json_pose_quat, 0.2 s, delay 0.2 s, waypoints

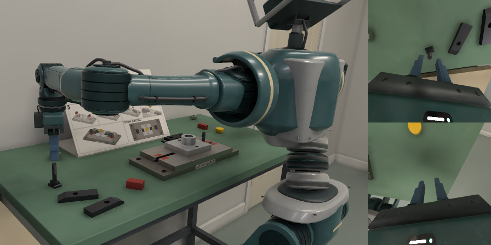R 359 -372 130, 0 0 -100, 45 -89 0, 26. L 418 494 94, 0 0 -100, -92 40 0, 32. Base. Camera -401 874 431, 66 -71 -26, -72 -69 7
{"right": {"position": [0.359, -0.372, 0.130], "rotation": [0.000, -0.972, -0.233, -0.002], "gripper": 0.026}, "left": {"position": [0.418, 0.494, 0.094], "rotation": [0.002, -0.548, 0.837, -0.001], "gripper": 0.032}, "base": [0.000, 0.000, 0.000]}

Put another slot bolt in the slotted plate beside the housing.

{"right": {"rotation": [0.000, -0.973, -0.233, 0.000]}, "left": {"position": [0.418, 0.497, 0.062], "rotation": [0.000, -0.544, 0.839, 0.000]}}
